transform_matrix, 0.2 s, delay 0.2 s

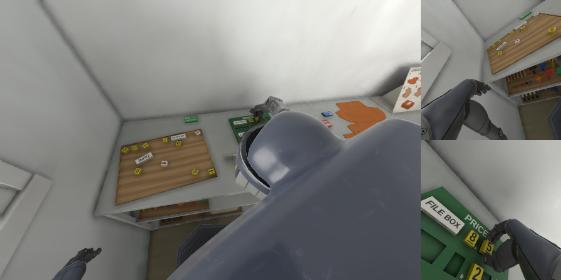R 333 -797 40, -10 -14 -99, 82 -57 0, 25, tips 15 27 124, 24 67 125, 6 67 125, -10 43 56, -22 42 51. L 280 210 153, 0 0 -100, -94 33 0, 96, tips 15 12 123, 21 -106 124, 4 -106 125, -13 -107 122, -28 -104 102. Base. Head -47 52. Camera 83 -57 706, 42 -45 -79, -73 -69 0
right matrix: 0.562 0.821 -0.102 0.333 0.809 -0.571 -0.139 -0.797 -0.172 -0.004 -0.985 0.040; gripper: 0.025; thumb: 0.015 0.027 0.124; index: 0.024 0.067 0.125; middle: 0.006 0.067 0.125; ring: -0.010 0.043 0.056; little: -0.022 0.042 0.051
left matrix: -0.328 -0.945 0.000 0.280 -0.945 0.328 0.001 0.210 -0.001 0.001 -1.000 0.153; gripper: 0.096; thumb: 0.015 0.012 0.123; index: 0.021 -0.106 0.124; middle: 0.004 -0.106 0.125; ring: -0.013 -0.107 0.122; little: -0.028 -0.104 0.102
base: 0.000 0.000 0.000
head: -0.815 0.908

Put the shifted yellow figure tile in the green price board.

right matrix: 0.555 0.826 -0.102 0.333 0.814 -0.564 -0.139 -0.796 -0.172 -0.006 -0.985 0.031; gripper: 0.010; thumb: 0.016 0.041 0.120; index: 0.023 0.060 0.123; middle: 0.006 0.060 0.123; little: -0.021 0.042 0.051
left matrix: -0.328 -0.945 0.000 0.280 -0.945 0.328 0.000 0.210 0.000 0.000 -1.000 0.153
head: -0.814 0.907
